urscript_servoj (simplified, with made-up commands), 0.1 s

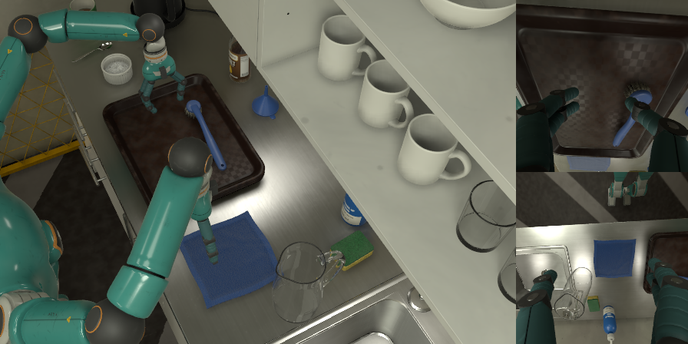R joints 165 74 -107 84 -50 110 133, 441 -250 323, 0 0 -100, 0 100 0, 126, tips 0 -75 146, 12 74 147, -12 74 147. L joints 127 73 -100 76 -58 82 26, 581 283 88, 0 -20 -98, 100 1 0, 66, tips 0 42 146, 12 -41 147, -12 -41 147. Torso joints 412. Camera 224 -848 1422, 29 49 -82, 88 -47 3
right: servoj([2.8764, 1.2941, -1.8712, 1.4721, -0.8703, 1.9167, 2.3150])
right: rq_move(0)
right: set_thumb([0.000, -0.075, 0.146])
right: set_index([0.012, 0.074, 0.147])
right: set_middle([-0.012, 0.074, 0.147])
left: servoj([2.2132, 1.2797, -1.7461, 1.3322, -1.0074, 1.4332, 0.4520])
left: rq_move(121)
left: set_thumb([0.000, 0.042, 0.146])
left: set_index([0.012, -0.041, 0.147])
left: set_middle([-0.012, -0.041, 0.147])
set_torso([0.412])

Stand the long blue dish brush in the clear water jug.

left: servoj([2.2107, 1.2694, -1.7445, 1.3156, -1.0062, 1.4361, 0.4455])
left: rq_move(120)
